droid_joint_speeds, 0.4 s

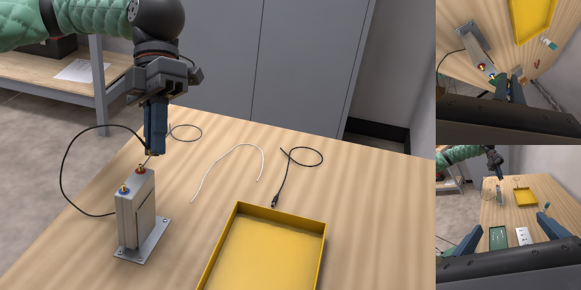R joints 65 53 -34 127 -73 65 -21, 618 -123 297, 19 87 -46, 97 -11 21, 110. L joints 76 76 -61 119 116 -65 89, 665 326 174, 23 -67 -71, 67 -41 61, 8. Torso joints 462. Camera 877 -197 553, -18 81 -55, 97 26 6

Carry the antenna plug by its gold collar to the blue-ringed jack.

[0.00, 0.00, 0.00, 0.00, 0.00, 0.00, 0.00, 0.00, 0.03, 0.10, -0.05, 0.18, -0.07, 0.12, 1.47, 1.00, 0.000]
